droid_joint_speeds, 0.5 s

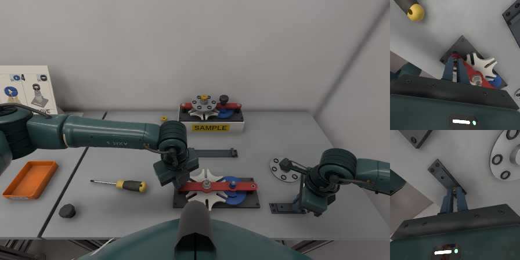R joints 56 73 -89 121 -115 69 -10, 320 -307 28, -1 0 -100, 89 -45 -1, 10. L joints 75 25 -99 108 -108 80 116, 369 49 68, 1 0 -100, 50 -86 1, 10. Torso joints 497. Base. Head 0 46. Camera 110 0 566, 70 0 -72, 0 -100 0

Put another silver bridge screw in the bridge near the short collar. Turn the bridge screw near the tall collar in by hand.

[0.12, -0.02, 0.07, 0.11, 0.11, 0.17, -0.45, 1.00, 0.00, 0.00, 0.00, 0.00, 0.00, 0.00, 0.00, 1.00, 0.000, 0.000, 0.000, 0.000, 0.00, 0.00]
